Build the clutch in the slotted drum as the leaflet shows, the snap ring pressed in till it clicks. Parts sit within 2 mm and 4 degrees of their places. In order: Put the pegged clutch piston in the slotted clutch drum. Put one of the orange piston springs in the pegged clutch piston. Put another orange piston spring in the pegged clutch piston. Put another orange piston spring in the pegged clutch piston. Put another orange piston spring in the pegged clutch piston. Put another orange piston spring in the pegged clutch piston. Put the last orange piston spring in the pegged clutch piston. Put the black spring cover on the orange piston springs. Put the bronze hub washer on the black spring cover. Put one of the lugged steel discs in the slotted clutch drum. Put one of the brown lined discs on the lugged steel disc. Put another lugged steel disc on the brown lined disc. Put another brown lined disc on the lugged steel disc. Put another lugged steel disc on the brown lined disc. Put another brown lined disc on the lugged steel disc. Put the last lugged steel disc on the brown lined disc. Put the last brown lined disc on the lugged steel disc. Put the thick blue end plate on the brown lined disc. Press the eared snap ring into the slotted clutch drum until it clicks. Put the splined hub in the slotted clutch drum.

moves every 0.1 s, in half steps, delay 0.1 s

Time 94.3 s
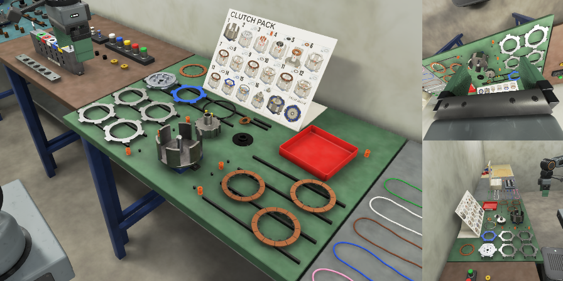C538 R424587447500600499435500576094e392538368

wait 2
R500502500e500492500
Re500480500
Re500472500
Re500468500
Re501464503
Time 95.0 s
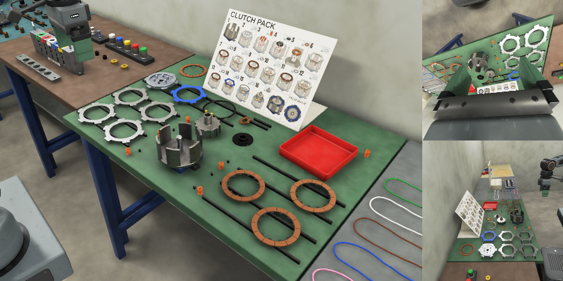C538 R423587447500600499435500576094e392533368

Re501460503
Re503460504
R500500500e503464504
Re503470504
R500498500e501476503
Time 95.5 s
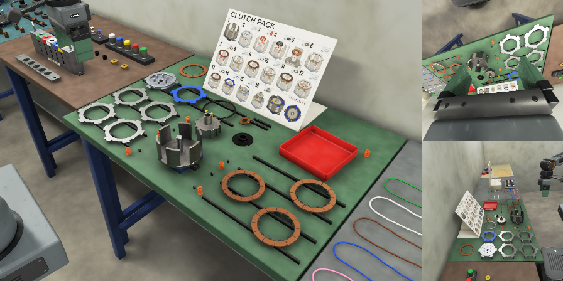C538 R423587447500600499435500576094e393524369

Re501484503
hold
hold
hold
hold
R495514513500502500500
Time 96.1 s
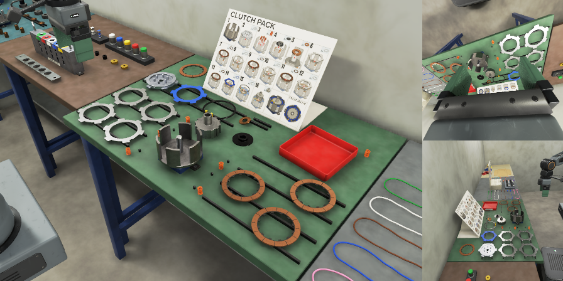C538 R423587447500600499435500576094e393522369

R488530530500504500500
R482550549500508500500
R477564563500510500500
R472574571500512500500
R470576575502512501500
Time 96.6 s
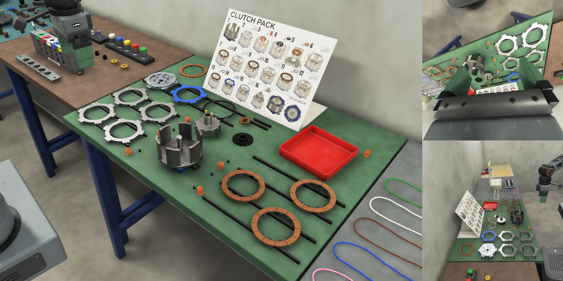C538 R419599458500600499440501580094e396525382

R470576575502512501500
R472576576503512499500
R471578578503512499500
R469578577502512501500
R470576575502514501500
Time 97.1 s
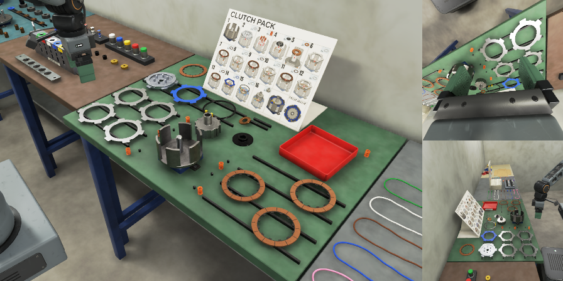C538 R412619477500600499449500586094e397535404

R472576576500514500500
R472578576500512500500
R472578576503512499500
R470576575503512499500
R470576575502512501500
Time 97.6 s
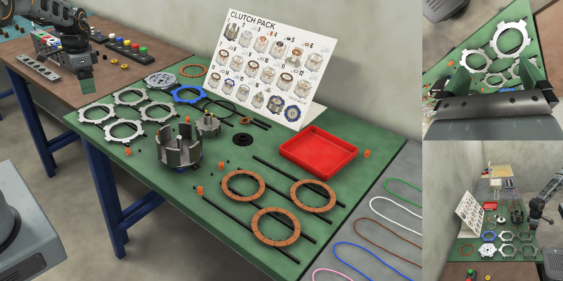C538 R404640497500600499459501591094e395554423

R471574573502512501500
R477566567502510501463
R481550551503508499500
R488534534503506499500
R495516518
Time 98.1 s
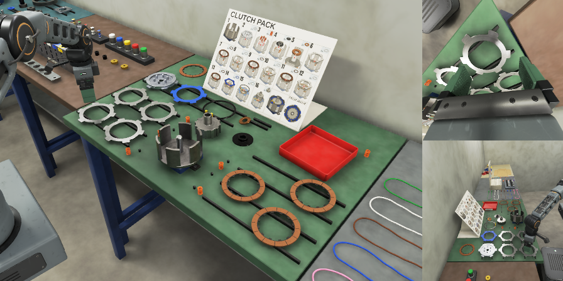C538 R398656513500600500468500595094e393577434

hold
hold
hold
hold
hold
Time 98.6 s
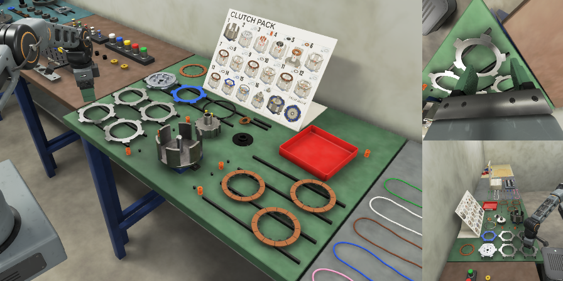C538 R397658514500600500468500595057e393578435

hold
B503500500
B511500500
B524500500
B536500500
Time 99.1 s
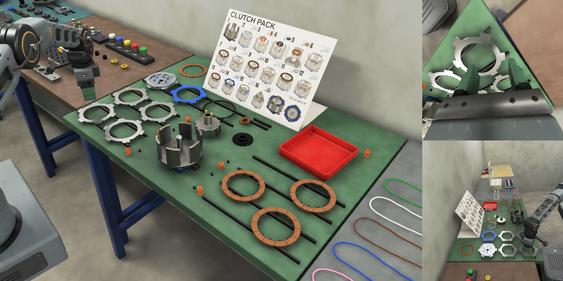C538 R399657516500600501468499595057e396578438

B547500499
B555500499
R500500500 B562500499
B566500499
B567500499
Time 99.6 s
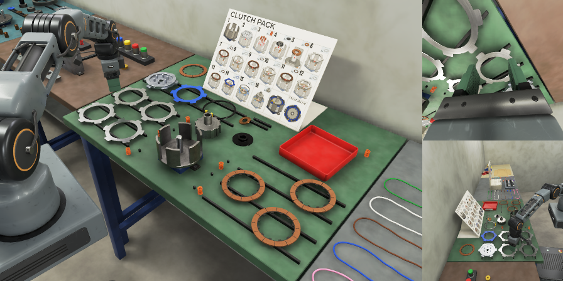C538 R420657534500600501469500595057e419578457

B565500499
B561500499
B555500500
B546500500
B535500500
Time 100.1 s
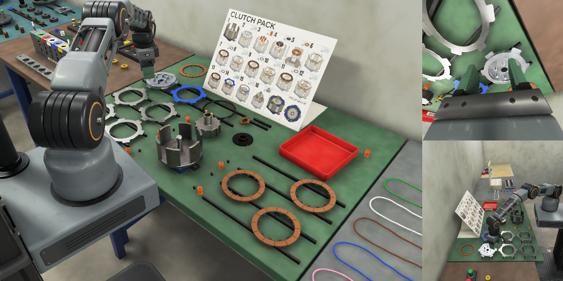C538 R445658555500600500469500595057e442578477

B523500500
hold
hold
R498498499500500500500
R500500500
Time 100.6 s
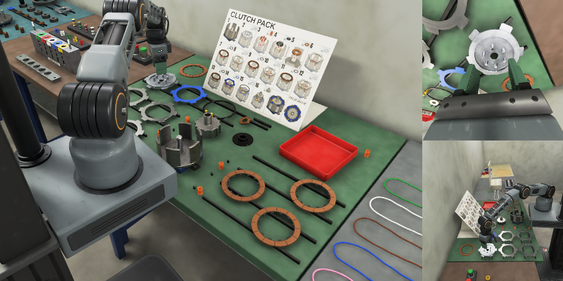C538 R451658560500600500469500595057e446578480

hold
hold
R501514503
R503532506
R502540508
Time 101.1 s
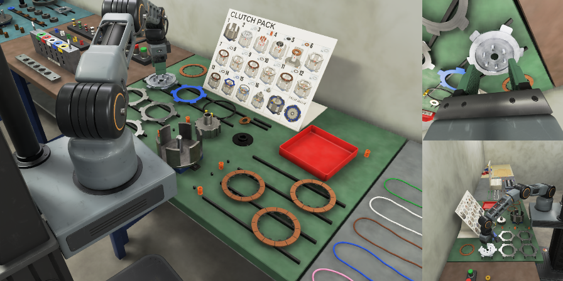C538 R451660560500600500469500595057e446581481

R502534505500502500500
R501528503
R502524501
R500518500
R500508500500500500517
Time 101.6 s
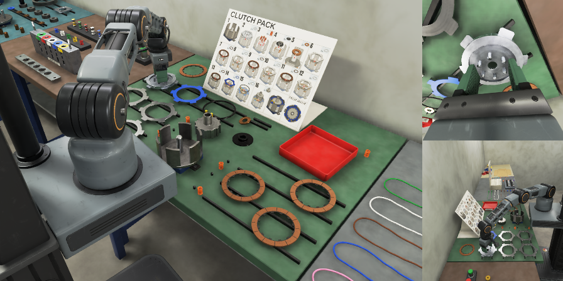C538 R452668561500600500470500595057e447587482

R500506500
R500506500
hold
hold
hold
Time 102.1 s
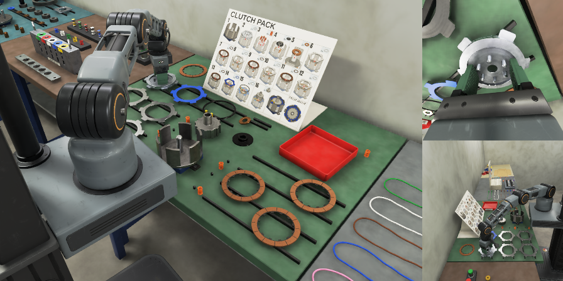C538 R451669562500600500470500595064e447589483

hold
hold
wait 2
R501482498
R505464491
R518454467
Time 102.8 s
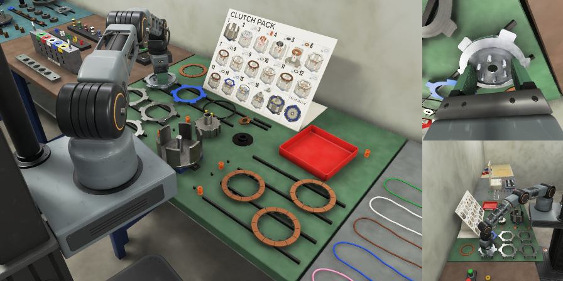C538 R452666561500600500470500595067e447585482

R530460437
R540468417
R543474409
R546478407
R544478406
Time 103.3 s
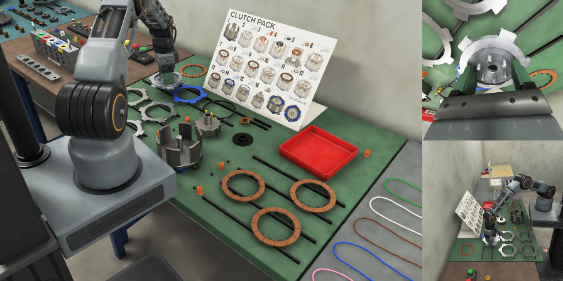C538 R462658541500600500470500595067e452559472

R544478406
R546478407498498499500
R546478407
R546480407
R547480405
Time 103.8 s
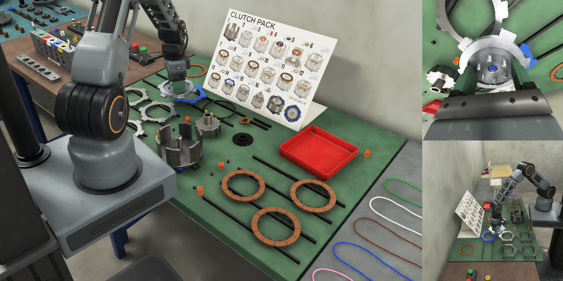C538 R473653516500600500469500595067e457543457

R546478407
R545478408
R545478408
R543480412
R539482421
